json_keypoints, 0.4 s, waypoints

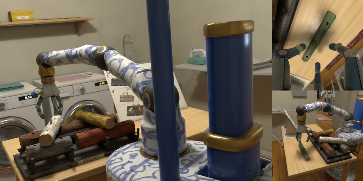R 687 -20 108, 0 1 -100, 96 -30 0, 72, tips 0 -44 147, 38 22 147, -38 22 147. Base. Camera -459 715 452, 64 -74 -20, -77 -64 -9
{"arm": {"points": [686.8, -21.2, 227.8, 642.6, -6.9, 108.0, 730.5, -34.1, 107.6], "thumb": [0.0, -44.3, 146.8], "index": [38.2, 21.9, 147.0], "middle": [-37.9, 22.0, 146.9]}, "base": [0.0, 0.0, 0.000]}

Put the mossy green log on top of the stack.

{"arm": {"points": [685.6, -20.3, 217.5, 643.5, -6.4, 97.4, 728.8, -33.1, 97.7], "thumb": [0.0, -42.3, 146.8], "index": [36.2, 20.9, 147.0], "middle": [-36.0, 21.0, 147.0]}, "base": [0.4, -0.2, 0.000]}
